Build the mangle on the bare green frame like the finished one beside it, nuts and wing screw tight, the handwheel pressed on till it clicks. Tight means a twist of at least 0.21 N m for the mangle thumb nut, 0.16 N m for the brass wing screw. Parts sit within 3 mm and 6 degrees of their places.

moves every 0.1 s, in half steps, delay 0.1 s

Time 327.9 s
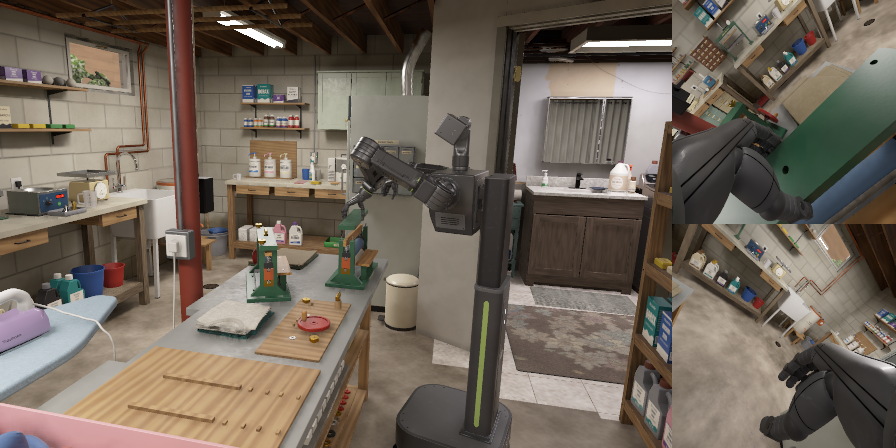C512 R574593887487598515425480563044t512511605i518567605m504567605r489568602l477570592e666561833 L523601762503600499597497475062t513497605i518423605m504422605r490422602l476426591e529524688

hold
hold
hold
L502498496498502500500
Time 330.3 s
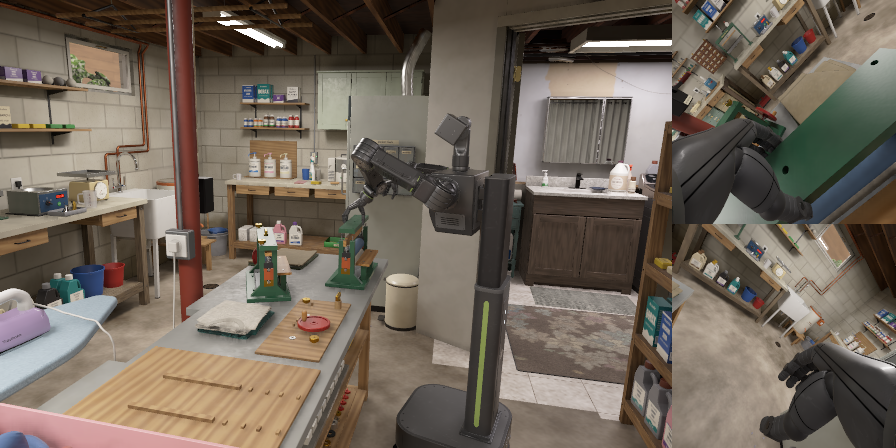C512 R574593887487598515425480563044t512511605i518567605m504567605r489568602l477570592e666561833 L523606761501600496596498474062t513497605i518423605m504422605r490422602l476424591e529526691

L501496494
hold
hold
L500502496
L500510496
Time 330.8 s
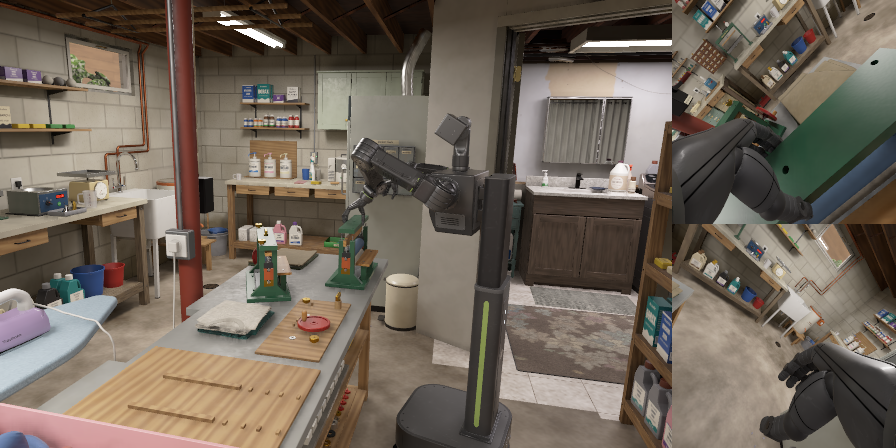C512 R574593887487598515425480563044t512511605i518567605m504567605r489568602l477570592e666561833 L523606761501600496596498474062t513497605i518423605m504422605r490422602l476424591e529526691

L500520496
L500524496
L502524496
L502524496
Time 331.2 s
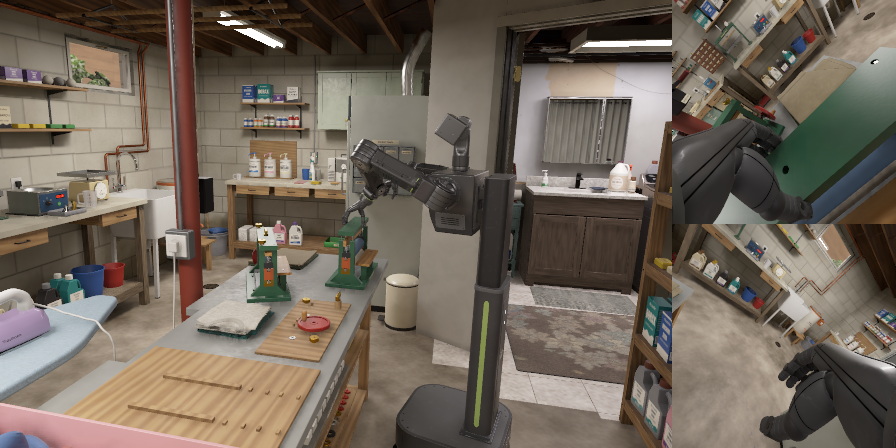C512 R574593887487598515425480563044t512511605i518567605m504567605r489568602l477570592e666561833 L523609761501600496596498474062t513497605i518423605m504422605r490422602l476424591e528528692

L502522496i499523498l500504501e500512516
L500520496
L500514496
hold
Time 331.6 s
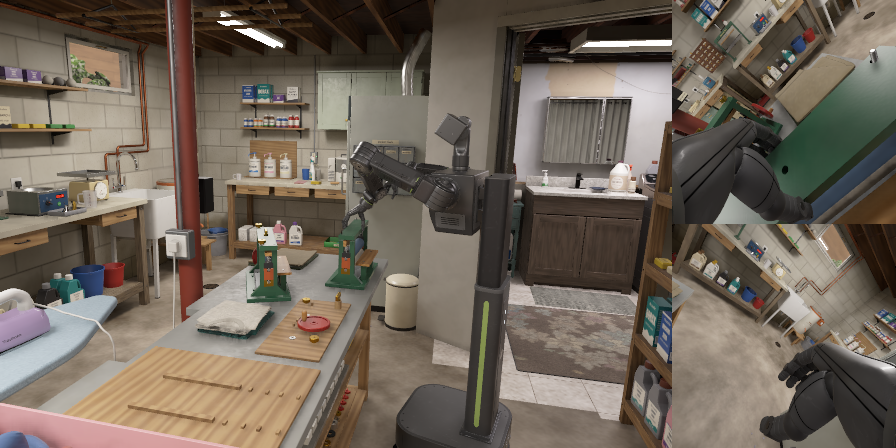C512 R574593887487598515425480563044t512511605i518567605m504567605r489568602l477570592e666561833 L523613761501600496596498474062t513497605i518423605m504423605r490423602l476426592e528529693

hold
hold
L500498496
L500484496
L500464496
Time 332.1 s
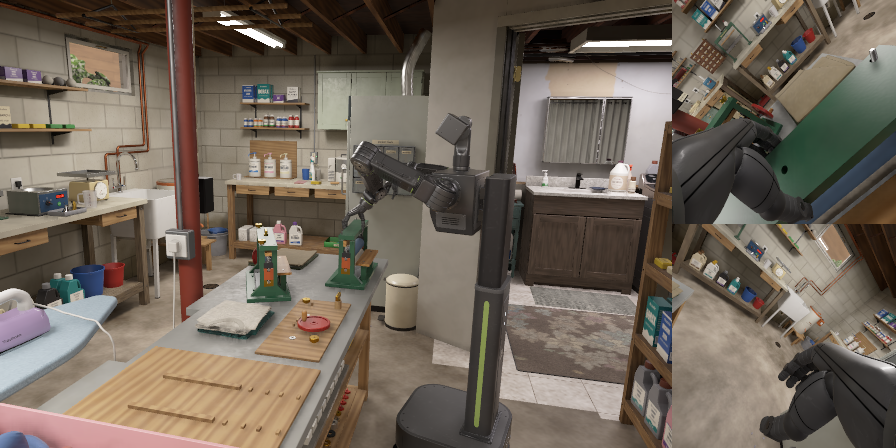C512 R574593887487598515425480563044t512511605i518567605m504567605r489568602l477570592e666561833 L523613761500600496596498473062t513497605i517423605m504423605r490423602l476426592e528529693

L500444496500498500500
L502432496
L503434494e513468487
L503452494
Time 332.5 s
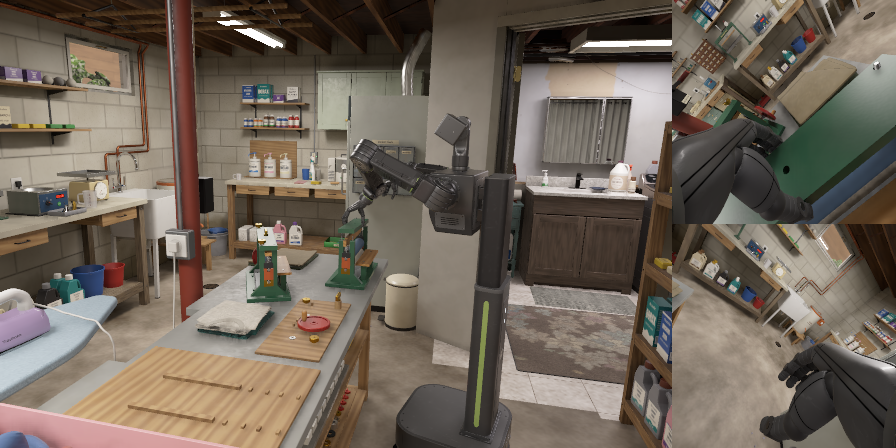C512 R574593887487598515425480563044t512511605i518567605m504567605r489568602l477570592e666561833 L523607761501600495596498474062t513498605i518423605m504423605r490423602l477426592e529526691

hold
L500476496
hold
hold
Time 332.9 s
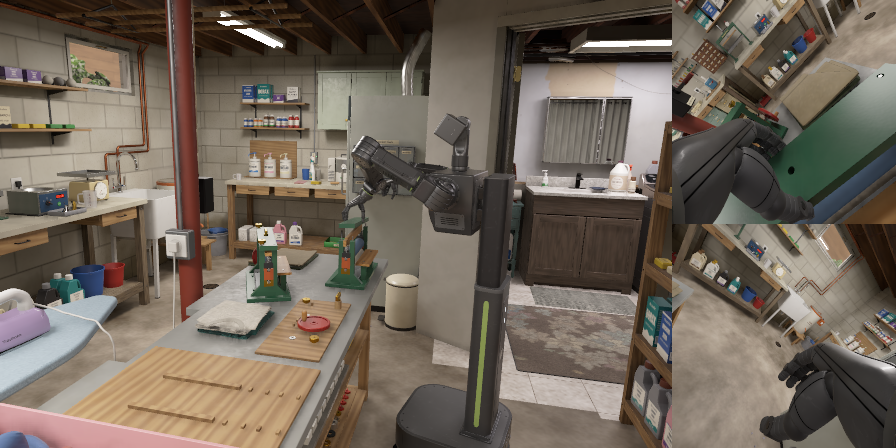C512 R574593887487598515425480563044t512511605i518567605m504567605r489568602l477570592e666561833 L522603761501600495597498474062t514498605i518423605m504423605r490423602l477428592e530524690

hold
L499498494508498503500
L499500494516498504500
L501502494516498504500
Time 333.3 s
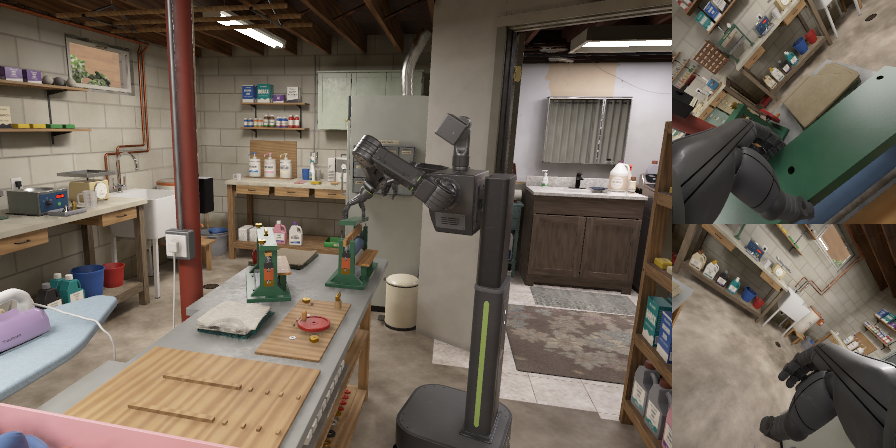C512 R574593887487598515425480563044t512511605i518567605m504567605r489568602l477570592e666561833 L523601761500600496597499474062t514498605i518423605m504423605r490423602l477428592e530523689

L501504494
L503508494
L500508496
L500508498
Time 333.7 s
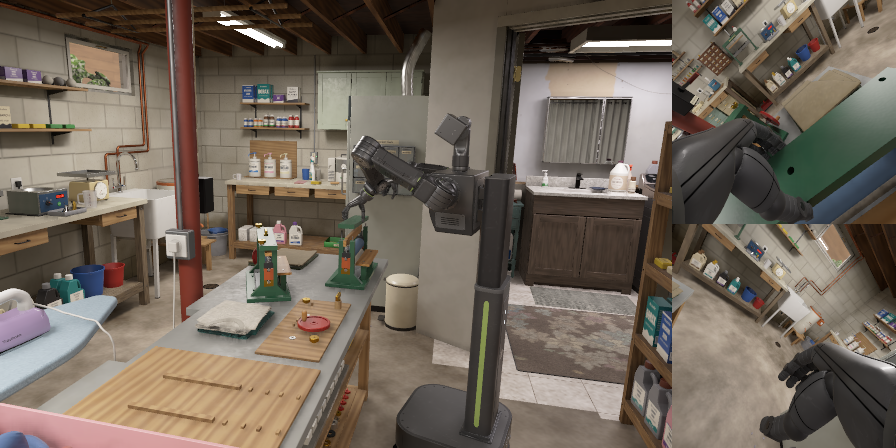C512 R574593887487598515425480563044t512511605i518567605m504567605r489568602l477570592e666561833 L522603761499600503597502475062t513498605i518423605m504423605r490423602l477428592e529524688

L500508498
Lt504459491r500505500
hold
hold
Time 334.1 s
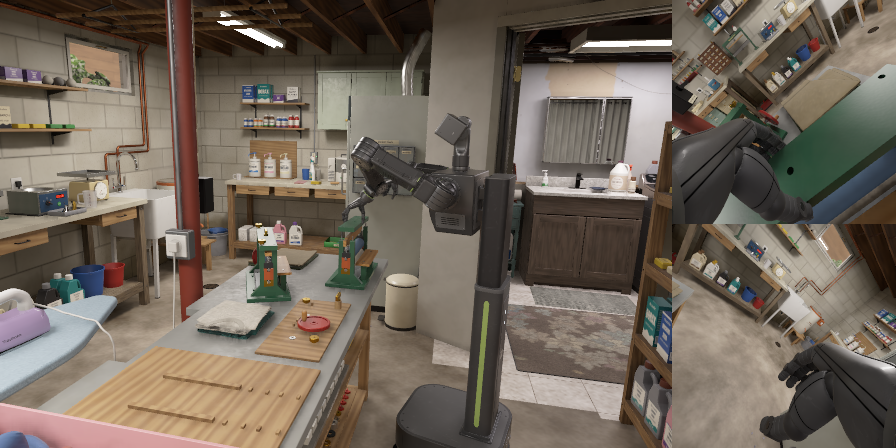C512 R574593887487598515425480563044t512511605i518567605m504567605r489568602l477570592e666561833 L522605761499600503597502475062t513498605i518423605m504423605r489422602l477428592e529525688

hold
L500504496
L500512496
L500520496
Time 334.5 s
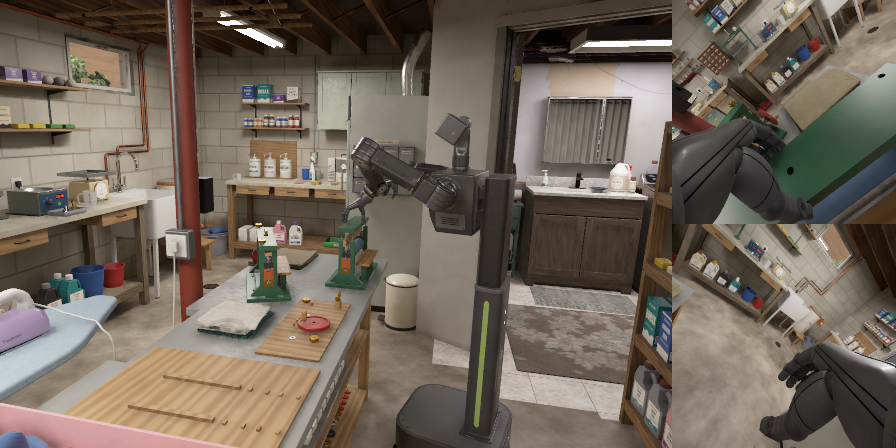C512 R574593887487598515425480563044t512511605i518567605m504567605r489568602l477570592e666561833 L522605761499600503597502475062t513498605i518423605m504423605r489423602l477428592e528525689

L500524498
L500524498e498514514
L500524496e498512514
L500524496e498514514
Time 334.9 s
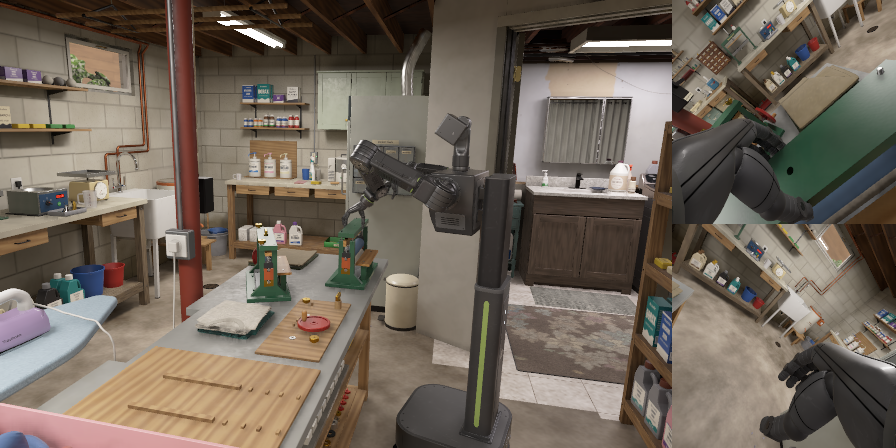C512 R574593887487598515425480563044t512511605i518567605m504567605r489568602l477570592e666561833 L522610761499600503597502475062t513498605i517423605m504423605r489423602l477428592e528528690

L500522498e497514512
Le499512510
hold
Lt505459492m499511500
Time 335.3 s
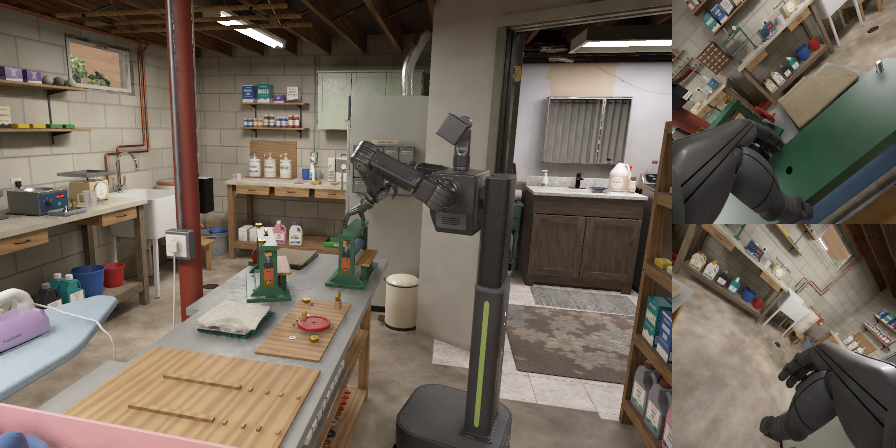C512 R575593886486598515425480563044t512511605i518567605m504567605r489568602l477570592e666561833 L523611761498600503597502475062t513498605i517423605m504423605r489423602l477428592e527529691

hold
L500514496
hold
L500506496
L500496496
L500480496
